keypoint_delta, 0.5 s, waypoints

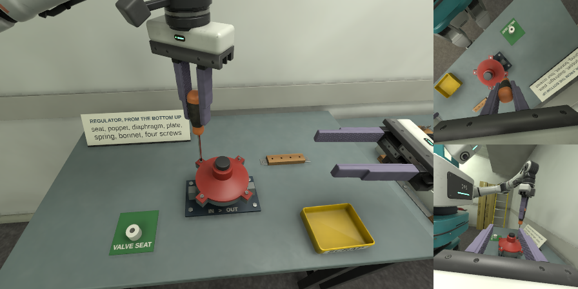R 201 249 224, -100 0 0, 0 0 100, 70. L -41 241 320, 0 100 0, -87 0 49, 29. Base. Head 0 46. Camera 489, 0 72 70, 100 0 0

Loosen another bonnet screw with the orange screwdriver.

R500501501500499499500499499 L499503501524500466474500532 E499500
